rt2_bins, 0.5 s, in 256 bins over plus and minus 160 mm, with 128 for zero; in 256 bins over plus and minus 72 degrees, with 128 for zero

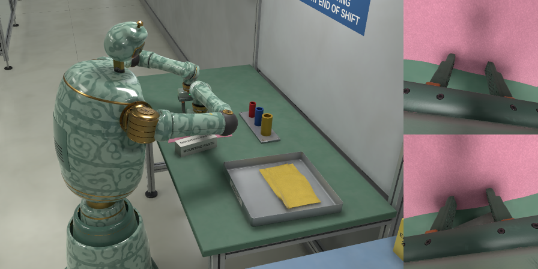R 468 26 14, -1 0 -100, 95 -30 -1, 52. L 528 228 14, 1 -1 -100, -95 30 -1, 53. Base. Camera -387 -1517 1048, 42 75 -50, 87 -49 0

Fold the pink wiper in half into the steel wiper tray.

0 128 128 124 128 128 128 157 128 128 126 128 128 128 157 128 128 128
